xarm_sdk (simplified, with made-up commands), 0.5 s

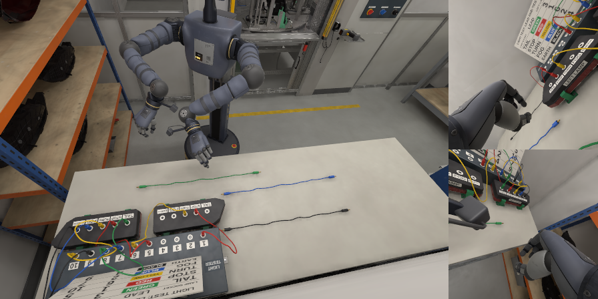R 639 5 187, -3 -13 -99, 99 -17 -1, 6, tips 15 32 125, 15 62 125, 7 44 74, -10 40 66, -21 40 59. L 656 324 188, 6 58 -81, -78 -48 -40, 5, tips 16 -32 124, 15 -62 126, 6 -44 74, -10 -40 66, -22 -39 60. Base. Camera 1061 565 908, -56 -23 -79, -45 89 6
right.set_servo_cartesian([639.1, 5.1, 187.1, -179.3, 7.6, 80.2])
right.set_gripper_position(52)
right.move_thumb(15.1, 32.0, 124.5)
right.move_index(15.3, 61.9, 125.2)
right.move_middle(6.7, 43.9, 74.4)
right.move_ring(-10.0, 40.3, 65.6)
right.move_little(-21.2, 39.6, 59.1)
left.set_servo_cartesian([656.0, 323.7, 188.5, -153.7, 24.9, -46.6])
left.set_gripper_position(47)
left.move_thumb(15.8, -32.2, 124.0)
left.move_index(15.3, -61.6, 125.6)
left.move_middle(6.2, -43.5, 74.0)
left.move_ring(-9.6, -39.7, 66.1)
left.move_little(-21.5, -39.0, 59.7)
base.move(0.0, 0.0, 0.0)

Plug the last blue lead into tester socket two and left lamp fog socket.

right.set_servo_cartesian([639.5, 6.6, 187.1, -179.4, 7.9, 80.6])
right.set_gripper_position(48)
right.move_thumb(15.1, 32.3, 124.1)
right.move_index(15.1, 61.7, 125.2)
right.move_middle(6.6, 43.5, 74.0)
right.move_ring(-10.0, 40.3, 65.3)
right.move_little(-21.7, 39.6, 58.4)
left.set_servo_cartesian([655.3, 325.9, 187.7, -153.8, 24.8, -46.6])
left.move_thumb(15.8, -32.7, 124.0)
left.move_index(14.8, -61.7, 125.6)
left.move_middle(6.2, -43.6, 74.2)
left.move_ring(-9.6, -39.8, 66.2)
left.move_little(-21.1, -38.9, 58.9)
base.move(63.0, 9.1, 16.9)
